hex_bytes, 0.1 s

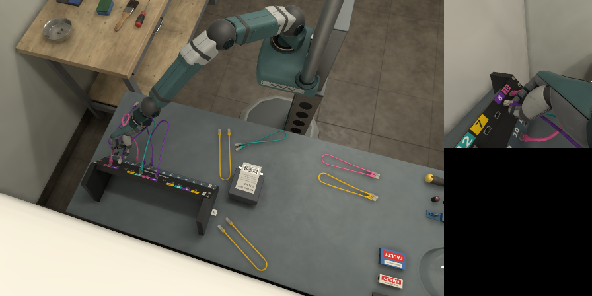R -451 1095 422, -13 67 -73, -98 4 21, 2, tips 15 34 124, 16 57 125, 7 45 63. Base. Camera 2090, -5 93 38, 100 5 0

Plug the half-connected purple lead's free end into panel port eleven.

8027FB805800800800FFF800800800800800800800800800800800800
